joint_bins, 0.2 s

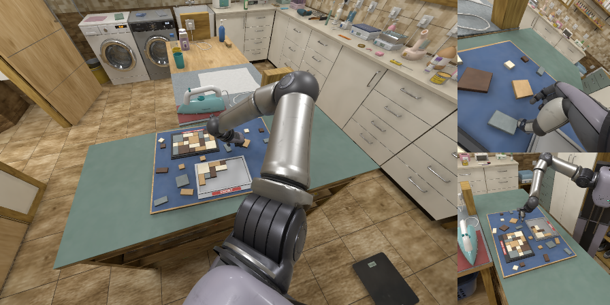R joints 155 65 -13 106 78 72 -14, 339 -493 60, 20 -10 -97, -70 -71 -7, 22, tips 13 14 104, 13 61 105, 5 37 61, -8 34 54. Torso joints 828. Base. Head -57 52. Camera 91 -65 634, 34 -51 -79, -84 -55 0

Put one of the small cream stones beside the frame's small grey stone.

86 131 160 68 149 129 71 65 128 130 128 128 127 128 128 128 128 128 128 128 128 128 128 128 128 128
